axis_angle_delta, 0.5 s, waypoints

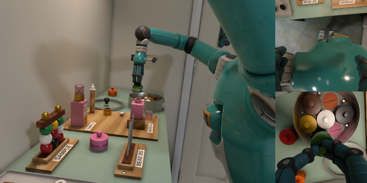R 478 -316 980, 0 1 -100, 7 100 1, 4, tips 0 -11 146, 12 10 146, -12 11 147. L 174 95 1183, -1 1 -100, 0 -100 -1, 126, tips 0 75 145, 12 -74 147, -12 -74 147. Base. Camera 263 627 1154, 22 -95 -22, -97 -24 8

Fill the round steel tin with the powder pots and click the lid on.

right position: 0.0 -0.4 -4.2; rotation: 0.78 0.17 -0.60 0.1; gripper: 0.0; thumb: 0.0 0.7 -0.3; index: 0.0 -0.5 -0.2; middle: 0.0 -0.7 -0.2
left position: 0.0 0.0 0.0
